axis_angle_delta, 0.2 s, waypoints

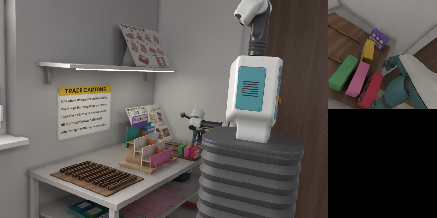R 379 -586 103, 14 -2 -99, -11 -99 0, 92, tips 15 -7 125, 24 101 126, 7 100 125, -10 40 66, -22 39 59. Base. Camera -170 1167 575, 40 -90 -15, -91 -42 6

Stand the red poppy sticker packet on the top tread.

position: 0.2 0.0 -0.1; gripper: 9.2; thumb: 0.0 0.0 0.0; middle: 0.0 0.0 0.0; ring: 0.0 0.0 0.0; little: 0.0 0.0 0.0
base: 0.0 0.0 0.0
